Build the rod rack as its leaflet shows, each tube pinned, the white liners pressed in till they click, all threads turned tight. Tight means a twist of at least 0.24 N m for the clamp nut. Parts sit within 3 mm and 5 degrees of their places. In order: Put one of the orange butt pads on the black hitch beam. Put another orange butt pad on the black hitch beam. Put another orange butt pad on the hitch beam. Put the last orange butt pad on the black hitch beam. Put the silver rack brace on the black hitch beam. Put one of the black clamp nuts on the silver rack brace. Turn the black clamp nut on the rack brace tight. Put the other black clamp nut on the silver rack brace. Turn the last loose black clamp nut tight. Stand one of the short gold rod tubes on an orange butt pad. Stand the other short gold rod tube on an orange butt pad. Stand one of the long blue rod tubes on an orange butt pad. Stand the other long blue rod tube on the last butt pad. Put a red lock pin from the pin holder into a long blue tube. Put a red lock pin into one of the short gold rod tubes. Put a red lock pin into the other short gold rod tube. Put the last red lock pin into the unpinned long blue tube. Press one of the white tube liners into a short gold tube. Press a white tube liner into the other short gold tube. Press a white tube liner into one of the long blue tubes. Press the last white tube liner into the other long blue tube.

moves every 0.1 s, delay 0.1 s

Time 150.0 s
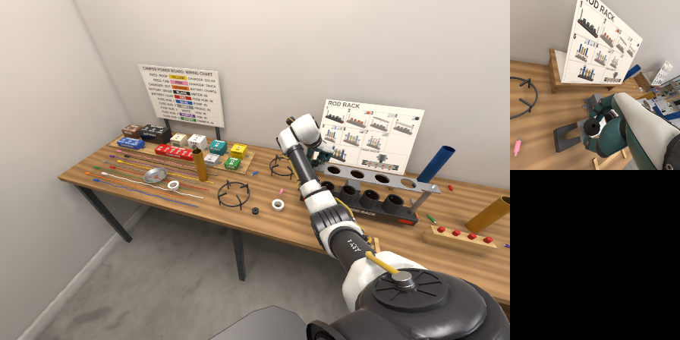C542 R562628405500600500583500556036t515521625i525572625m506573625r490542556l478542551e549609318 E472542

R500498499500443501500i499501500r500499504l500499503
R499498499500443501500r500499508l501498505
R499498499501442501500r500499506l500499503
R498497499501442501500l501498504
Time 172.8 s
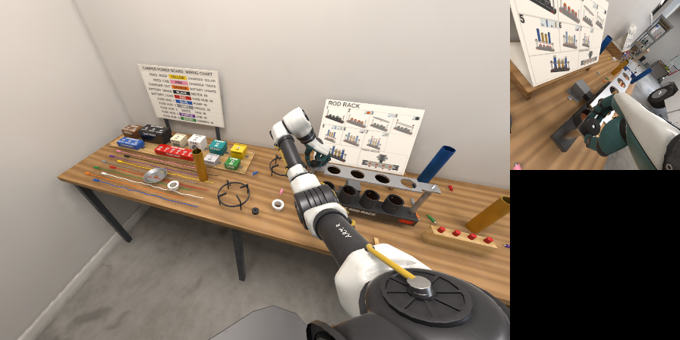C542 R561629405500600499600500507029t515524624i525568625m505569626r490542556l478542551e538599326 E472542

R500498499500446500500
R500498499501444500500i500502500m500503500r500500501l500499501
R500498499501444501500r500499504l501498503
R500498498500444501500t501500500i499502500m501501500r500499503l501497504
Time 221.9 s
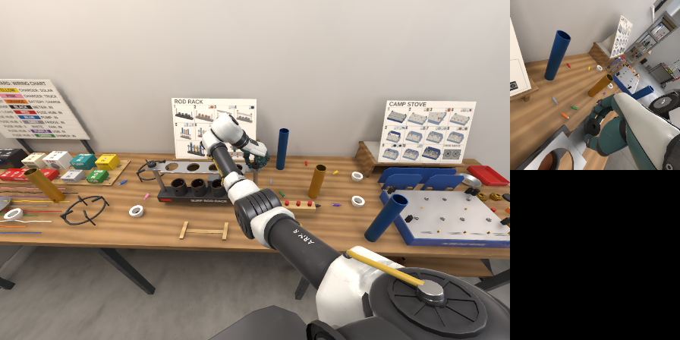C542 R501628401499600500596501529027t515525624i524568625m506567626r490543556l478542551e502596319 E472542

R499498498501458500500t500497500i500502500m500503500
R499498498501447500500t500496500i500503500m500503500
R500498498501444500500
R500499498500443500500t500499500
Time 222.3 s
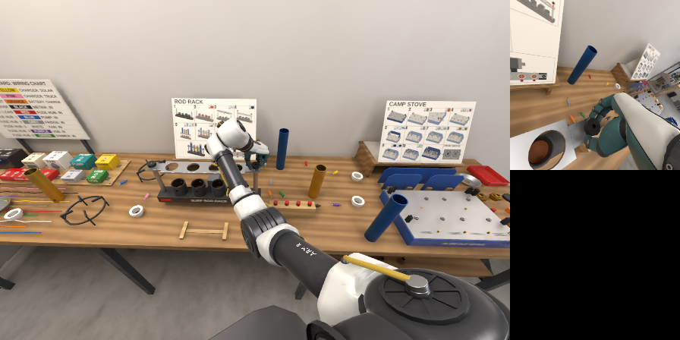C542 R501628401499600500578501563031t515524624i524570625m506570626r490543556l478542551e507608312 E472542

R500499499500442500500m500501500
R500499499501443500500m500501500r500499501l500499501
R500498499501443500500r500498503
R500499498500443500500r500498506l501498505
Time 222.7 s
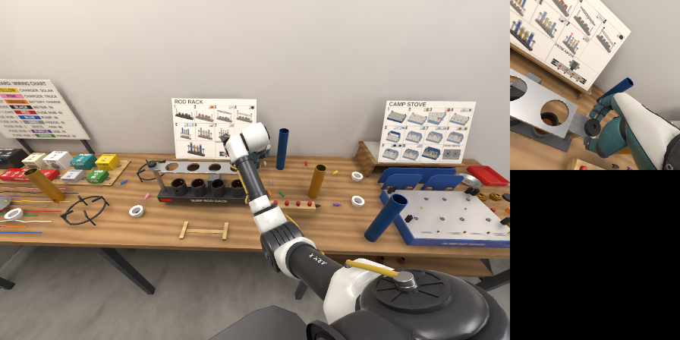C542 R501628401500600500503500600035t515522624i524571625m506572626r490542556l478541551e520616309 E472542

R500498498500443500500l501499504
R500498498500443501500i499500500l501499506
R499498498500443501500r500500502
R500499499499443501500r500500502l500500504
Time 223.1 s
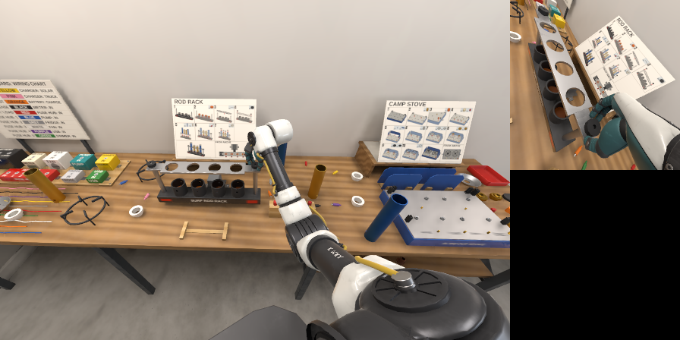C542 R500628401501600501433500574035t515522624i524571625m506572626r490540562l479539556e535613315 E472542

R500498499499446501500r500500502l500500502
R500497498499462501500r500500502
Rr500500502
R500498497500496500500
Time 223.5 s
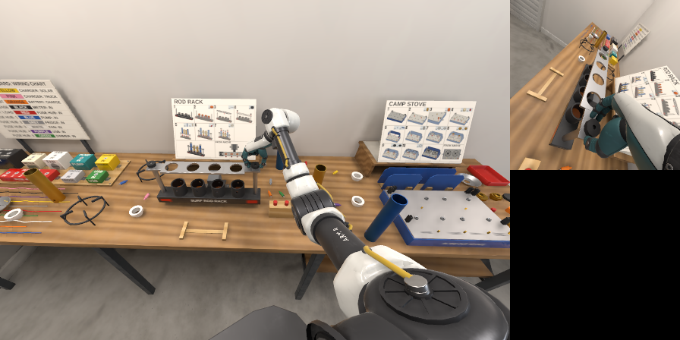C542 R500628401500600500402500520035t515522624i523571625m506572626r490540564l478539559e536601325 E472542

hold
hold
R500498499500501500500t500505500i500496500m500494499
R500498499500503500500
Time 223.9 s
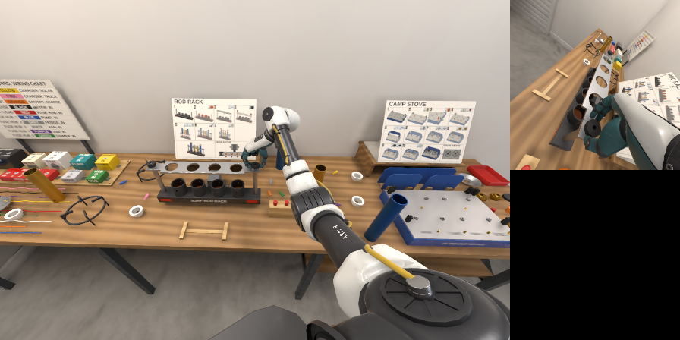C542 R500628401500600500401500512035t515522624i523571625m506572626r490540566l478539559e536600325 E472542

R499498499500505500500m500494499
R499498498500510500500t500499500i500496500m501500500
R499499499500526500500i500499500
R500499498500543499500t500506499m500498500
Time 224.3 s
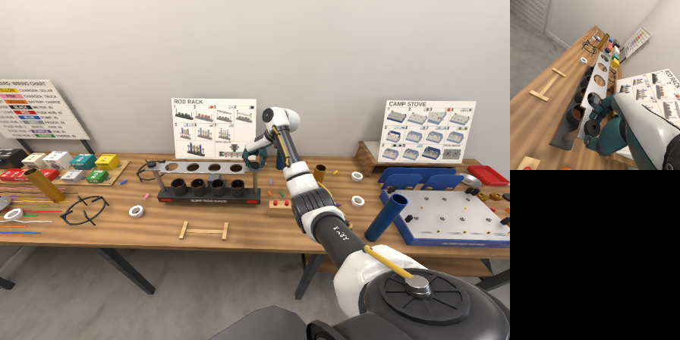C542 R500628401500600500401500516029t515523625i523568625m506567625r490540566l478539559e537602324 E472542

R500499498500554500500t501513497i500498499m500495498r500500497l501500498
R499498498500557500500t501515497i499495499m499493498
R499498498500557500500l501500497
R499498499500558500500i499494498m500492497r500500497l501500497
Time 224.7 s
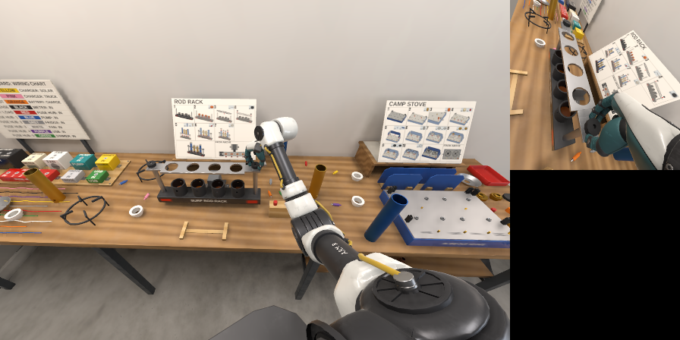C542 R501628401500600500432500573027t514526624i524568625m506568625r490540564l479539558e536613315 E472542

R499498499500557499500
R499498499500557499500m500492497r500500497l500500498
R499498498500557499500t502512497i499494499r500501497l500500498
R499498498500557499500
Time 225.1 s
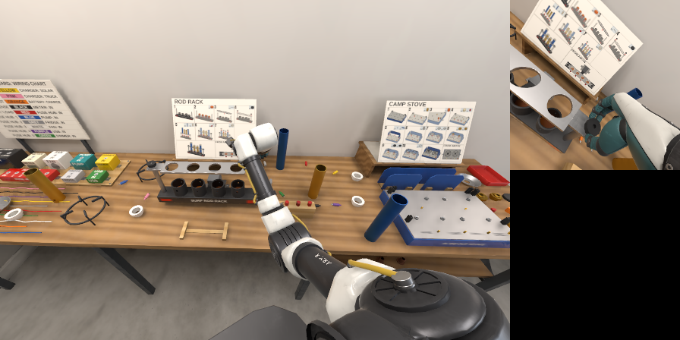C542 R501628401499600500501500600027t514526624i524567625m507568625r490540561l479539555e521617309 E472542

R499498498499558499500r500501497l500501498
R499498498499557499500
R499498498499555499500
R499497498499551499500r500501499l500501499
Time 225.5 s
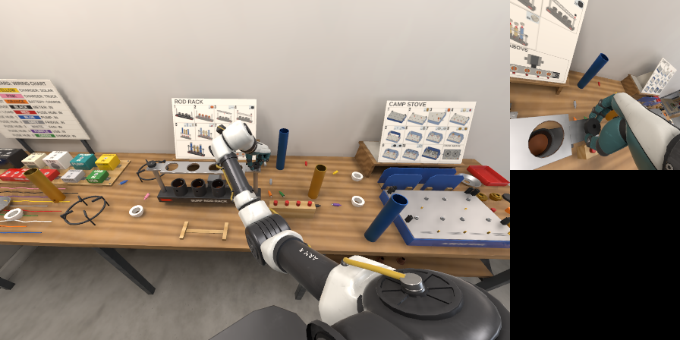C542 R501628401499600500563501578027t515526624i524567625m506568625r490541558l479540553e507608312 E472542

R500497498500537499500
hold
R500497497500505500500t501511498m500493498r500501499l500501499
Rt501508498i499496499m500495498
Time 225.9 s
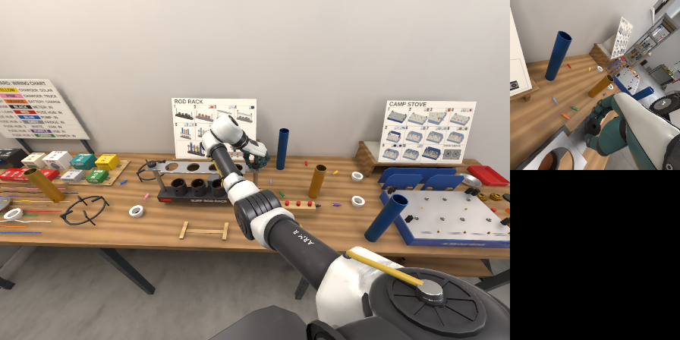C542 R501628401500600500596500528027t515526624i524567625m506568625r490542557l478541552e502596318 E472542

Rm500494498
R499498498500499500500t500506499i499497499m500496499
R499497498500495500500t500502500i500499500m500499500
R499498498500487500500t500499500i500501500m500502500
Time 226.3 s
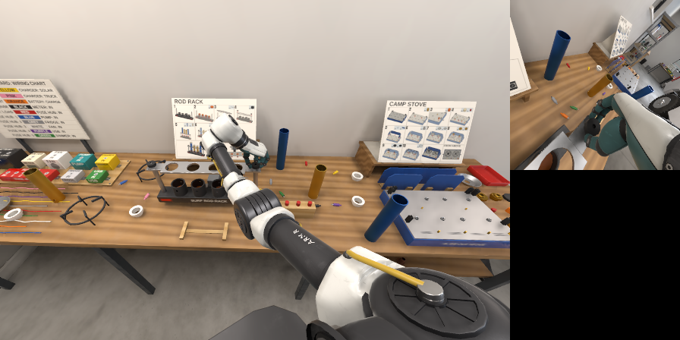C542 R501628401500600500596500528028t515525624i524568625m506568625r490542556l478542551e502595318 E472542

R499498498500470500500t500497500i500503500m500503500
R499499498500455500500
R500499499500446500500
R501498499501444500500
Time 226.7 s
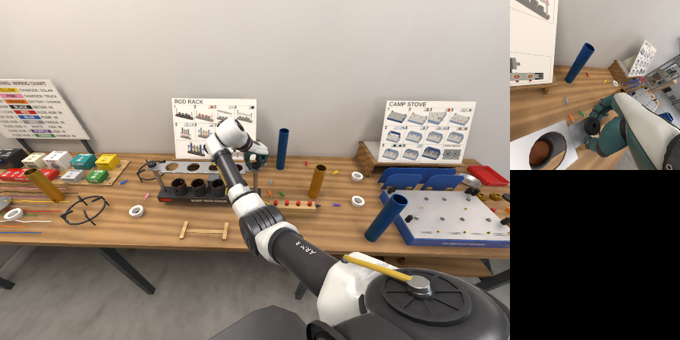C542 R501628401500600499575501566033t515523624i524571625m506571626r490542556l478542551e505605314 E472542

R501498499501443500500
R500498499501443500500m500501500r500499502l501499502
R499498499500443500500r500499504l500499503
R499498499500443500500r500497505l501498506
